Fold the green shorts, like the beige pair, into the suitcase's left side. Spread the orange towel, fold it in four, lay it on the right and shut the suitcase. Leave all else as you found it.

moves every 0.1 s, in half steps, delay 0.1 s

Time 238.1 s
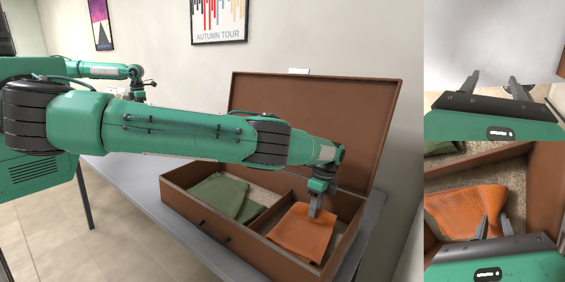C520 R581620406490599490570515570029e520535353 L403567538500600500551500414070e311507529

R502494502508500491500
R503494503508500491505
R501494504508500491500
R502490502508500493504
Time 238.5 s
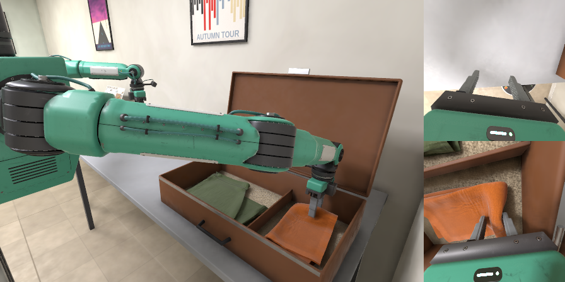C520 R582619407496600496571506571038e521534348 L403567538500600500551500414070e311507529

R500478500505500495500
R498462498505500495504e503474484
R495442495e503464478
R493428496503500497500
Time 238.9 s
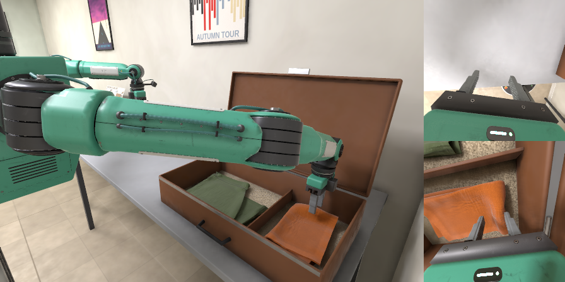C520 R582614407499600499571501571046e521531344 L404567538500600500551500414070e311507529

R488426498505500497500
R482426498505500495503
R472424498505500495500
R463420502505500495500
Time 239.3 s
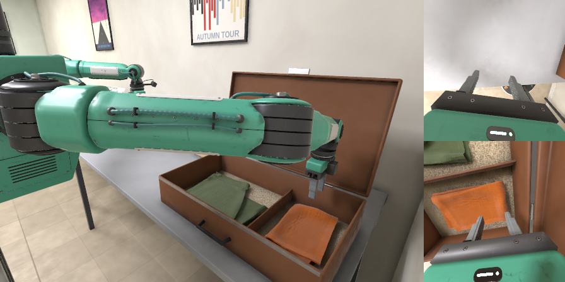C520 R578596407503600503571496571049e521521333 L404567538500600500551500414070e311506529

R454418503505500495500
R452420506505500497503
R454422506505500497500
R455426509505500495500
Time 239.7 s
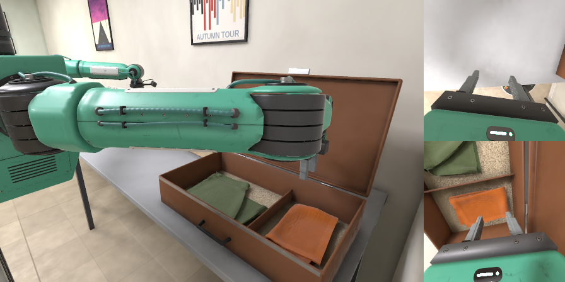C520 R569579408506600507570491570052e520515324 L403567538500600500551500414070e311506529

R458430507505500495500
R461434508505500497500
R463438509505500497500
R463438511505500495503e497478495
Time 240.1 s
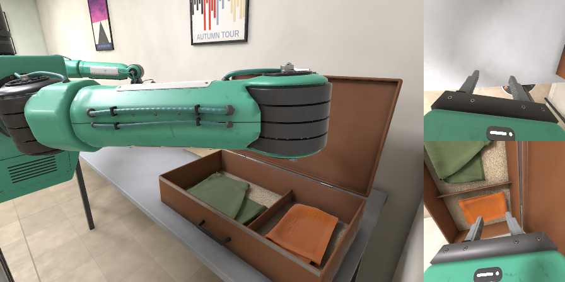C520 R560565410510599510570486570052e518512319 L403567538500600500551500414070e311506529

R463440512503500495500e497476497
R461440512505500495500
R463444512505500497500
R465446513505500497500
